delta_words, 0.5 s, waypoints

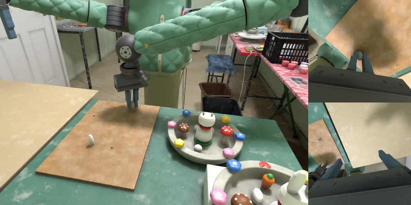R -449 111 562, 0 100 0, -97 0 25, 110. L -78 373 612, 0 100 0, -90 0 -43, 15. Camera 406, 0 51 86, 100 -1 0

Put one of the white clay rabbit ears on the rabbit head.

R right 0 tipaway 0 L right 1 up 9 close 5
